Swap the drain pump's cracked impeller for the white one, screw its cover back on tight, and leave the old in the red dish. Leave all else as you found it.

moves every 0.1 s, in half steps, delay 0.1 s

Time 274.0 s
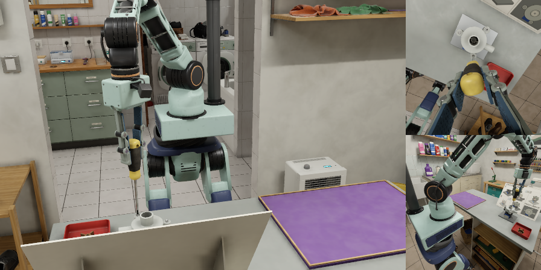C520 R453592468500600500434500425031e451504554

R502504499500606500500
R502504499500608500500e518496495
R502504499500606500500
R500504500500608500500
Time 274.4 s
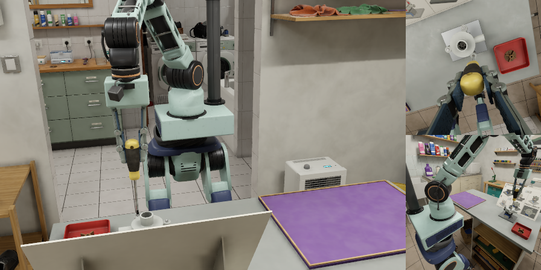C520 R453592468500600500400500494031e456503553

R500504500500606500500
R502504499500608500500
R501506497500606500500
R499506498501606502500
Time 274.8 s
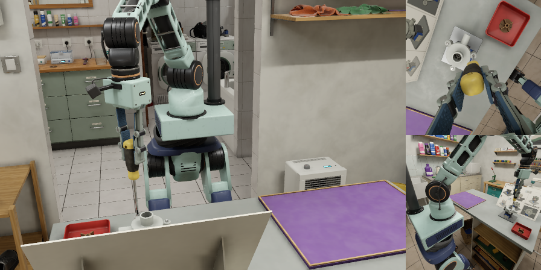C520 R453592467500600500426500568031e461502553

R499506498500608500500e515500495
R500506500500608500500
R497506499500606500500
R499506498501606502500
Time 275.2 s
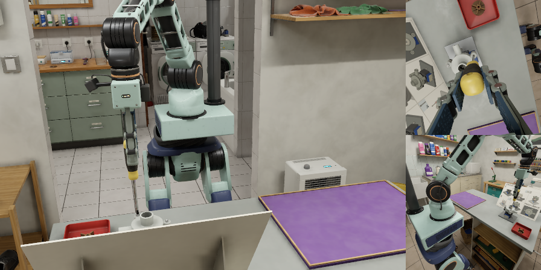C520 R453592467501600500497500600031e464502552

R500506500501608502500
R498506501501608502500
R498504501500598500500
R500498500
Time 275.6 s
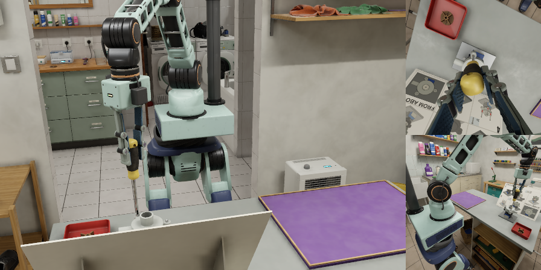C520 R453592467500600499569500572031e469501551

R500492500501500502500
R500492500501450502500
R500494500500414500500e477500503
R500498500501400497500
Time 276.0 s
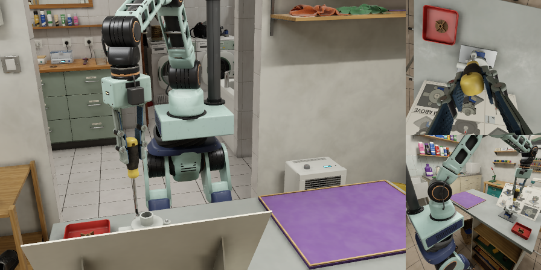C520 R453591467500600500573500568031e470501551

R500498500501398497500
R503500501500398500500
R503500501500398500500
R501500502500398500500
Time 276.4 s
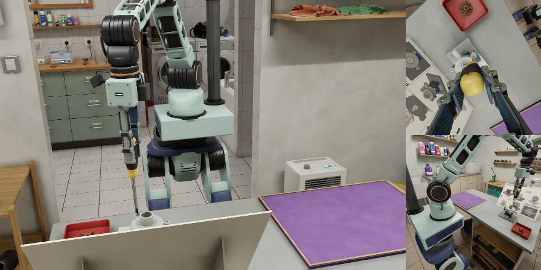C520 R453591467500600500506500600031e465501552

R498500501500396500500
R501500502500398500500
R501498502502398499500e472504503
R501500502502398499500
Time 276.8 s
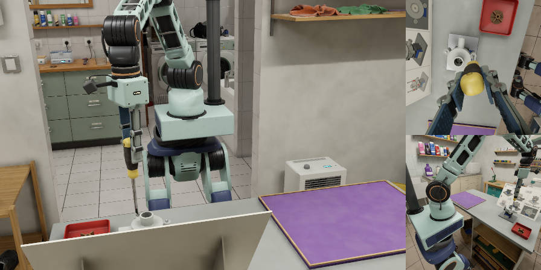C520 R453591467500600500434500575031e462502552

R498500501499398498500
R500500500499396498500
R498498501500396500500
R498500501500398500500
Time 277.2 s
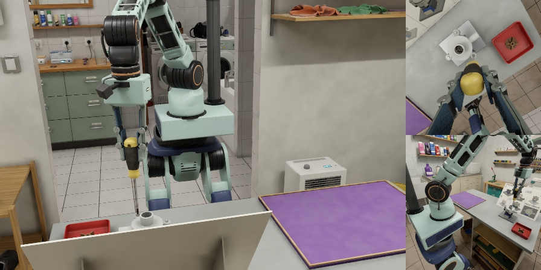C520 R453591468500600500400500507031e457502553

R500500500500398500500
R500500500500398500500e474508502
R500500500500396500500
R497500499500396500500
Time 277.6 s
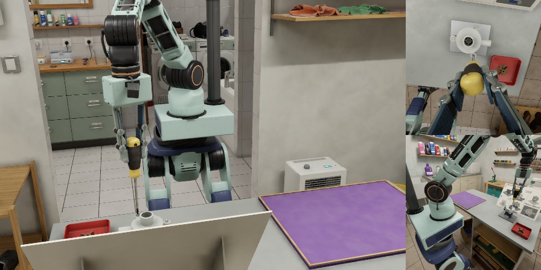C520 R453591468500600500424500435031e452504554

R498500501500398500500
R499500498500398500500
R499498498500398500500e470516499
R499498498500398500500
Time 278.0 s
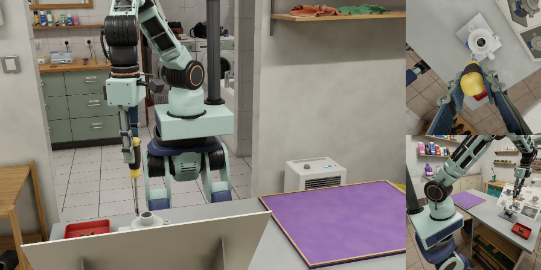C520 R453591468500600500492500400031e447506554

R498500501499406498500
R500508500499440498500
R500516500
R502512499
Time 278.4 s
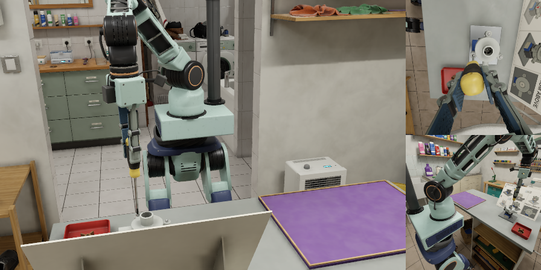C520 R452592468500600499553499415031e441509554

hold
hold
hold
R500506500500544500500
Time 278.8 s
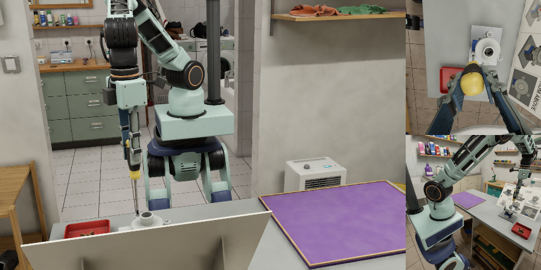C520 R452592467500600499555499416031e441509554

R500506500500588500500
R502508499500606500500
R503508501500608500500
R502508499500608500500e521490498
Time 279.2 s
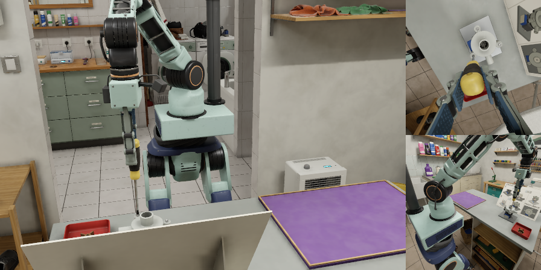C520 R452592468500600499496499400031e445507554

R502508499500608500500
R502508499502608499500
R502508499500608500500
R502508499500608500500
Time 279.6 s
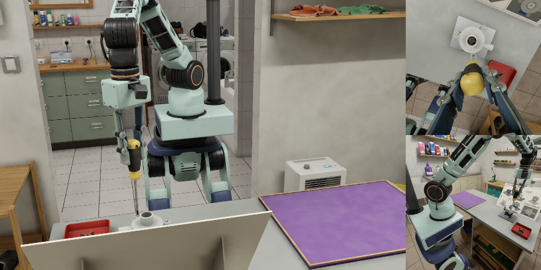C520 R453592468500600500426500433031e451504553

R502508499500606500500
R502508499500606500500
R502508499500608500500e519496497
R500508500500608500500e516498496
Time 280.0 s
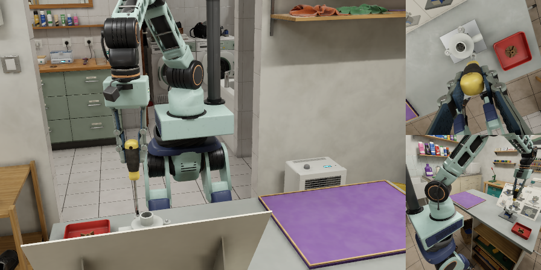C520 R453592468500600500400500506031e456503553

R500508500500606500500e519498497
R500508500500608500500e522496495
R502508499501608502500e523498493
R499508498503608501500
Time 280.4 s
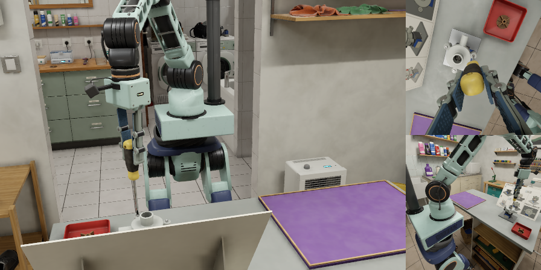C520 R453592467500600500435500576031e460502553

R499508498502606499500
R500508500500606500500
R501508502501608502500
R500508500501608502500
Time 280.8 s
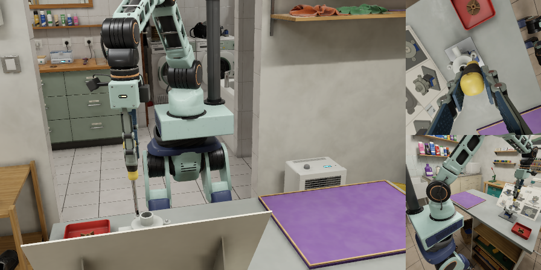C520 R453592467501600500508500600031e465502551

R500508500502608499500
R498508501502606499500
R500508500503598501500
R500500500
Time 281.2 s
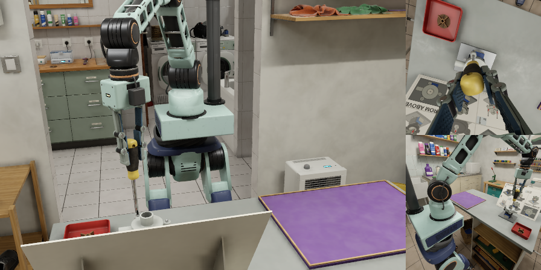C520 R453592467501600499577500564031e470501551

R501494502501500502500e495498503
R501492502500450500500
R499492503500414500500
R500498500500400500500
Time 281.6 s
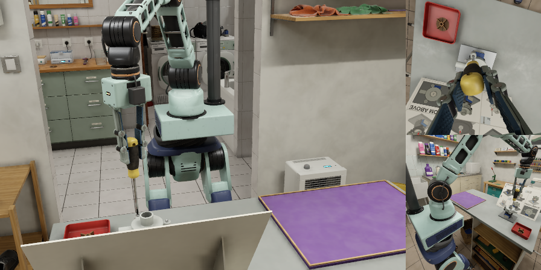C520 R453591467500600500568500573031e470501551

R502500499502398499500
R502500499501398497500
R500500500499398498500
R501500502500398500500
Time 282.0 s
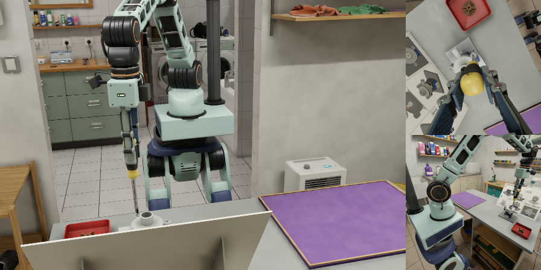C520 R453591467501600500497500600031e466501551

R501498502500398500500
R500498500500396500500e473502505
R498500501500398500500
R498500501500398500500
